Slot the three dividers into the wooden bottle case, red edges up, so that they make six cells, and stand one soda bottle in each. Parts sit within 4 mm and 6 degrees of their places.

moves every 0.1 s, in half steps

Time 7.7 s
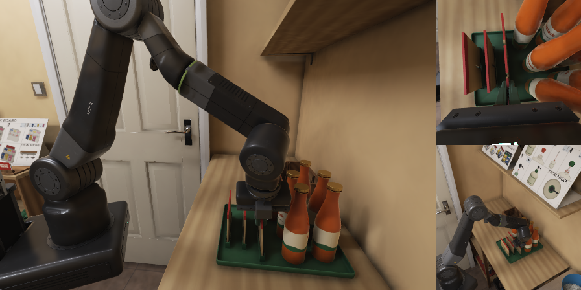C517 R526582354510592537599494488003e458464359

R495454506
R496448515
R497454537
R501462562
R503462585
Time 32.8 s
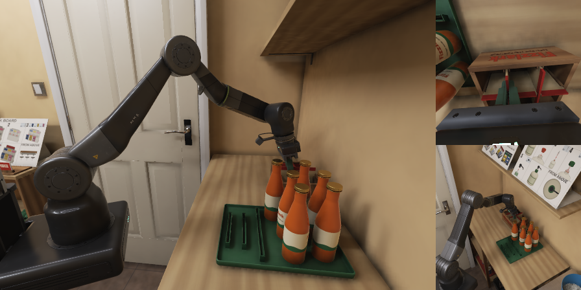C517 R568582417525597498509500600003e472481402

R497524500
hold
R497502500
hold
hold
R499500498500500500521
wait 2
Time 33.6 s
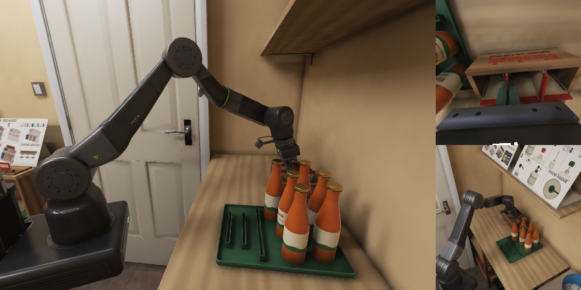C517 R568584417526597498509500600003e473482402

hold
hold
hold
R498492501
R498482501
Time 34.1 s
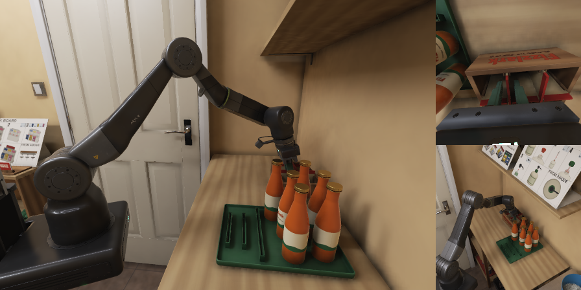C517 R568584418526597498509500600024e473482402

R499460498501498494500
R500436497500496490500
R501414494501494487500
R500402490499494486500
R500396480498492484524
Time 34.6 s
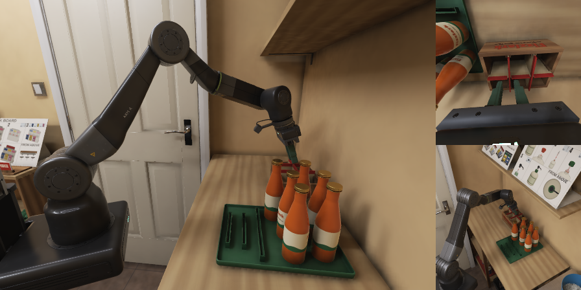C517 R568567416534594499505499600024e465474399

R500396470500492483500
R498410454501492484500
R497430438499494486500
R496456421499494486500
R494478408501494484500
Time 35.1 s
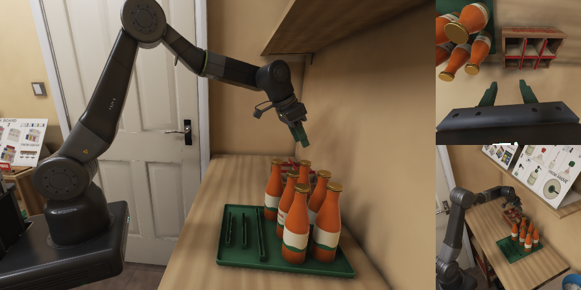C517 R568545400548588502497499600048e454463389

R493494403501494484500
R495504412499494486500
R496512434499494488500
R496516461498496491500
R495514484
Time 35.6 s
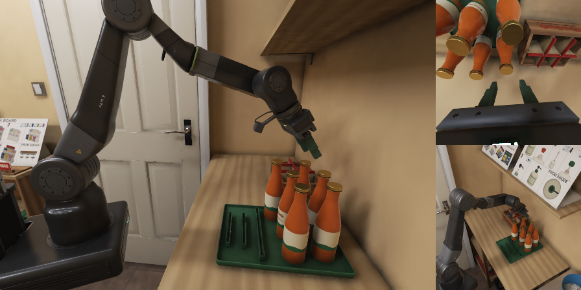C517 R567548383557582505492500600048e450460380

hold
hold
hold
hold
R498506501
R500514500
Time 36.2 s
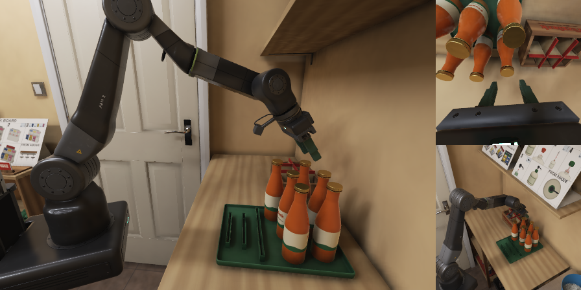C517 R567550383557582505492500600048e451460380

R499526498
R499536498
R497542500
R497542500
R498532501
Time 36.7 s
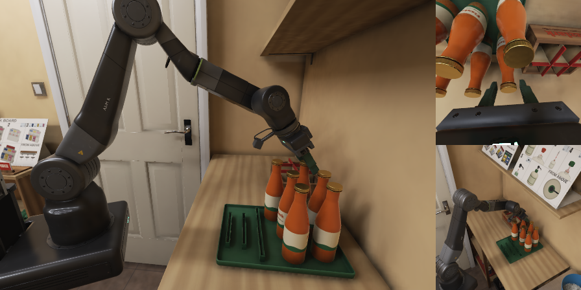C517 R567560382557582505492500600048e455462381

R498518501
R496508501
hold
R497498500
R500498500500500500460
R500498500500500500460
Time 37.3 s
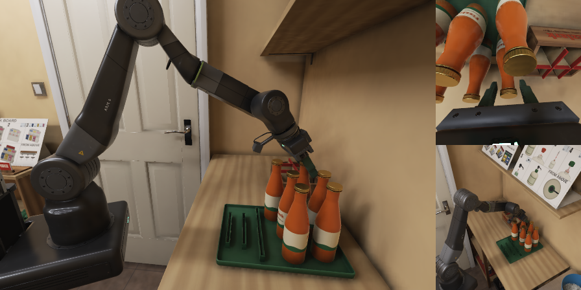C517 R567562383557582505492500600048e456463381

R497500500500500500460
hold
R497498500500500500460
R498498501500500500490
R498498501500500500490
R497498500500500500490
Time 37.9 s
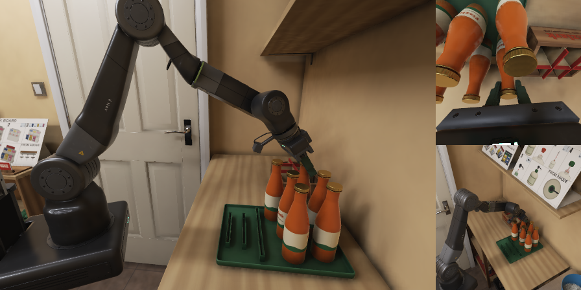C517 R567562383557582504492500600030e456463381

hold
hold
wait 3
R498486501
R498468501
R498438501500498497500
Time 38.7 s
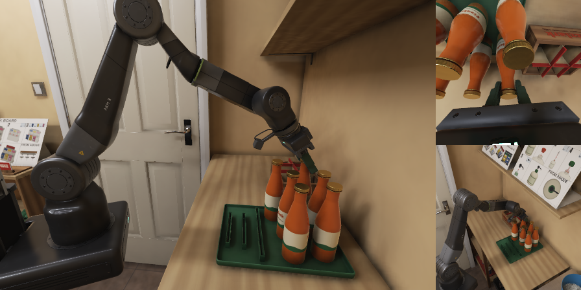C517 R568560383557582504492500600030e455463381

R498412504500494497500
R502394516500492497500
R508392531500490500500
R517408557499490498500
R524430577500490497500
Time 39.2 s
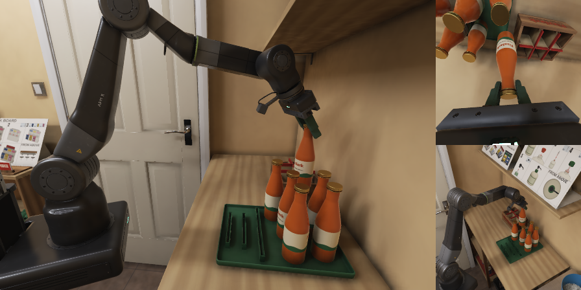C517 R569535389556582509485500599030e448459381

R530458595500490497500
R534476604502488499500
R535488608500488500500
R534490607499490498500
R534494607500490497500
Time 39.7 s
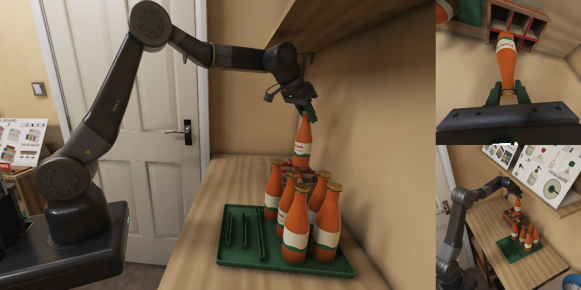C517 R580530419555582514475500597030e456465392

R532496605502490499500
R531500596502490499500
R527504584500490497500
R517508557500492500500
R508510531500496500500
